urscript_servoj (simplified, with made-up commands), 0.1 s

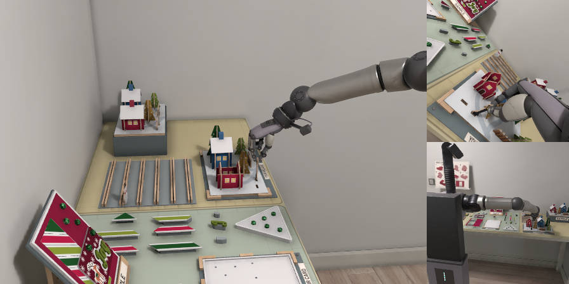R joints 35 96 117 70 -43 -31 -48, 415 -588 79, 8 -1 -100, 99 -6 8, 0, tips 13 34 104, 14 46 105, 5 37 57, -8 35 52. Torso joints 783. Base. Camera 646 424 614, -9 -90 -43, -100 10 1
servoj([0.6117, 1.6705, 2.0373, 1.2172, -0.7442, -0.5326, -0.8296])
rq_move(255)
set_thumb([0.013, 0.034, 0.104])
set_index([0.014, 0.046, 0.105])
set_middle([0.005, 0.037, 0.057])
set_ring([-0.008, 0.035, 0.052])
set_torso([0.783])
set_base([0.000, 0.000, 0.0000])

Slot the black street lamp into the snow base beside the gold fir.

servoj([0.6151, 1.6596, 2.0317, 1.2055, -0.7324, -0.5362, -0.8511])
rq_move(254)
set_thumb([0.014, 0.038, 0.103])
set_index([0.015, 0.043, 0.104])
set_ring([-0.008, 0.035, 0.051])
